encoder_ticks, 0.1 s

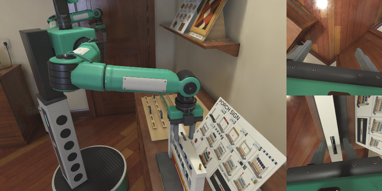R joints 83 133 -93 94 -86 82 -94, 88 -806 263, 0 0 -100, 82 -57 0, 44. L joints 128 69 -111 114 108 -98 44, 477 375 434, 0 0 -100, 0 100 0, 110. Torso joints 671. Base. Camera -369 -1130 705, 58 68 -44, 74 -67 -5
2991,3556,995,3115,1071,2981,974,44,3503,2835,786,3351,3277,931,2551,110,671,0,0,2048

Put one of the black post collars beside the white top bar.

2979,3559,1021,3119,1080,2997,977,44,3503,2835,786,3350,3277,931,2551,110,671,0,0,2048
